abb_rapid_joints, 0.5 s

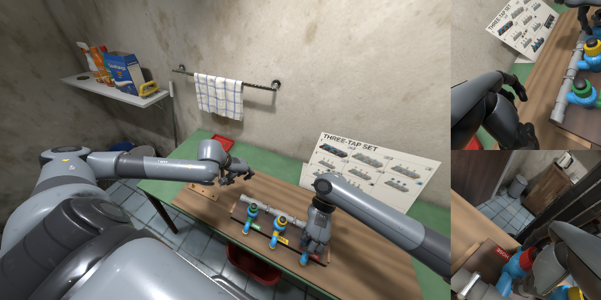R joints 53 49 -68 104 99 -99 -119, 414 -146 104, 1 1 -100, -100 -7 -1, 48, tips 17 15 123, 27 80 125, 6 79 124, -13 40 66. L joints 17 76 -42 137 43 -50 34, 461 165 182, 1 0 -100, -81 58 -1, 22, tips 18 -20 108, 26 -73 109, 6 -44 75, -13 -40 66. Torso joints 743. Base. Camera 122 39 702, 63 35 -69, 48 -88 0
T_ROB_R: MoveAbsJ [52.9,49.2,-68.2,104.5,99.4,-99.5,-119.4], vmax, fine, tool0;
T_ROB_R: g_MoveTo 47.8;
T_ROB_R: Set_thumb [16.6,14.7,123.4];
T_ROB_R: Set_index [26.5,79.5,124.8];
T_ROB_R: Set_middle [5.6,78.5,124.3];
T_ROB_R: Set_ring [-13.1,40.4,66.5];
T_ROB_L: MoveAbsJ [17.2,76.3,-42.5,137.2,42.6,-49.8,33.6], vmax, fine, tool0;
T_ROB_L: g_MoveTo 22.1;
T_ROB_L: Set_thumb [17.6,-19.7,107.8];
T_ROB_L: Set_index [26.4,-73.1,108.8];
T_ROB_L: Set_middle [5.6,-43.5,74.5];
T_ROB_L: Set_ring [-13.1,-40.5,66.2];
Set_torso [743.5];
Set_base [0.0,0.0,0.0];

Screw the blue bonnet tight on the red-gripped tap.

T_ROB_R: MoveAbsJ [52.3,49.8,-67.4,104.4,100.1,-98.2,-116.9], vmax, fine, tool0;
T_ROB_R: g_MoveTo 36.8;
T_ROB_R: Set_thumb [16.6,16.8,123.5];
T_ROB_R: Set_index [26.2,70.8,124.8];
T_ROB_R: Set_middle [5.6,71.2,124.2];
T_ROB_R: Set_ring [-13.3,40.4,66.2];
T_ROB_L: g_MoveTo 21.8;
T_ROB_L: Set_thumb [16.8,-20.0,108.1];
T_ROB_L: Set_index [26.4,-72.7,108.6];
T_ROB_L: Set_middle [5.6,-43.9,74.1];
T_ROB_L: Set_ring [-13.2,-40.4,66.3];
Set_base [0.0,-0.1,0.0];
